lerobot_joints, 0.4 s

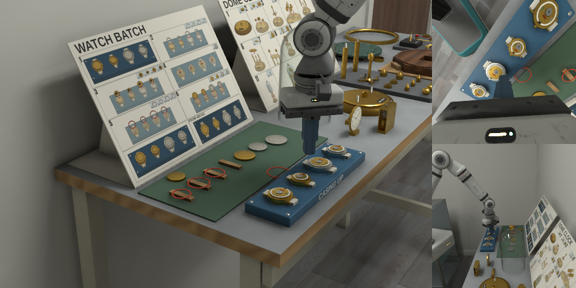R joints -36 28 118 0 34 64, 430 273 64, -1 0 -100, 47 88 -1, 0. Torso joints 530. Camera -326 1073 565, 73 -55 -41, -61 -80 -1
{"j1.pos": -36.4, "j2.pos": 28.5, "j3.pos": 117.7, "j4.pos": 0.0, "j5.pos": 34.3, "j6.pos": 64.4, "grip.pos": 0, "t1.pos": 529.9}

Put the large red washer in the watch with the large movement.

{"j1.pos": -37.0, "j2.pos": 30.8, "j3.pos": 111.1, "j4.pos": -0.2, "j5.pos": 38.7, "j6.pos": 48.9, "grip.pos": 43, "t1.pos": 529.8}
